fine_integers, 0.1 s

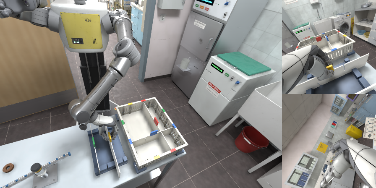R 560 -71 695, 73 67 14, 68 -72 -10, 104, tips 9 -10 133, 25 112 135, 7 113 135, -11 113 131. L 687 122 114, 32 7 -95, 21 -98 0, 15, tips 16 -35 134, 25 -66 135, 6 -66 135, -11 -67 131. Camera 1061 145 787, -70 21 -68, 20 97 10
55963,-7129,69471,-16450,-5532,-18203,10370,876,-995,13308,2490,11223,13493,653,11267,13535,-1139,11306,13135,68663,12230,11399,-30448,-3238,-5057,1472,1599,-3509,13430,2452,-6598,13530,614,-6603,13545,-1126,-6665,13110

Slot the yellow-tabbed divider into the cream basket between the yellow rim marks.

55981,-7130,69467,-16447,-5541,-18208,10370,877,-993,13308,2491,11222,13493,654,11266,13535,-1140,11305,13136,68682,12237,11404,-30444,-3242,-5057,163,1799,-4609,13330,2352,-5298,13230,614,-5903,13545,-1126,-6065,13110
